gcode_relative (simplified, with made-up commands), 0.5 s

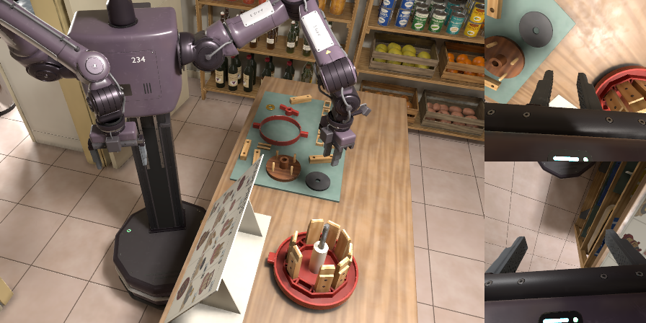R 322 -35 1097, 0 0 -100, 0 100 0, 110. L 341 563 1060, 1 0 -100, 97 24 1, 33. Base. Camera 1135 164 1856, -71 12 -70, 15 99 2

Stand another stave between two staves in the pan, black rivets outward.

T1 G91 G1 X-0.4 Y0.0 Z0.1
T2 G91 G1 X-108.5 Y52.7 Z0.2 A-0.3 B-0.4 C11.7 S32.9
